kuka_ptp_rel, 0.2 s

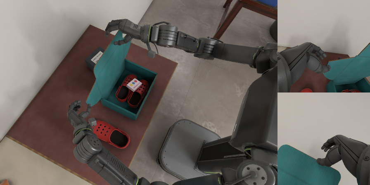R joints 51 14 -35 101 5 -57 46, 666 -24 398, 67 34 -66, 71 1 71, 32, tips 12 17 104, 17 61 105, 3 62 105, -11 62 102, -23 64 92. L joints 41 36 -23 78 76 -49 36, 670 215 250, 17 -83 -53, -98 -20 0, 28, tips 13 -19 104, 18 -60 105, 3 -60 105, -10 -60 102, -23 -62 92. Torso joints 760. Base. Camera 405 340 966, 12 -36 -93, -89 -45 6

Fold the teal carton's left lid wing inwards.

R: PTP_REL {A1 0.16, A2 -0.12, A3 -0.14, A4 -0.57, A5 -0.10, A6 0.35, A7 -0.29}
R: GRIP(32.1)
L: GRIP(28.9)
